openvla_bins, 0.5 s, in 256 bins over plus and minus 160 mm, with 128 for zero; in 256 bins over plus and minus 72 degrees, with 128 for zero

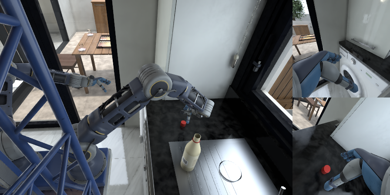R 236 101 952, -12 70 70, 6 -70 71, 81, tips 13 -11 103, 18 88 105, 3 90 106, -11 90 102. L -265 -75 1111, 74 55 38, -9 64 -76, 81, tips 13 10 103, 18 -89 104, 3 -90 105, -11 -90 102. Camera 796, 2 -77 -64

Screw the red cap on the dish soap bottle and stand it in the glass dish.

129 143 161 121 125 114 253 128 128 128 128 128 128 128 128 128 128 128 128 183 128 78 126 164 128 255 128 128 128 128 128 128 128 128 128 128 128 128
